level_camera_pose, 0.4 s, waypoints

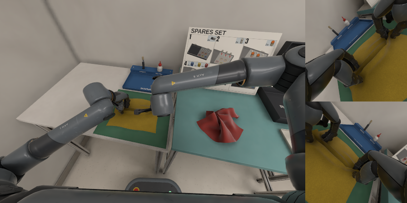R 9 489 339, -1 100 1, -3 -1 100, 0, tips 18 43 121, 25 59 124, 6 60 123, -14 43 56. L -154 489 364, -3 100 -3, -34 -4 -94, 26, tips 17 -23 124, 25 -64 124, 6 -66 124, -13 -40 65. Base. Head 2 50. Camera 1257, 0 76 64, 100 0 0
R502622335499600501497499600000t500500500i500500500m500500500r500500500 L461622341497600497466496406026t500500500i500500500m500500500r500500500 B500500500 E500500

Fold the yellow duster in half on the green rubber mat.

Rt502521490i499486495m500490495 L462624344497600496466495406069t500515500i503469500m500473499r500500502
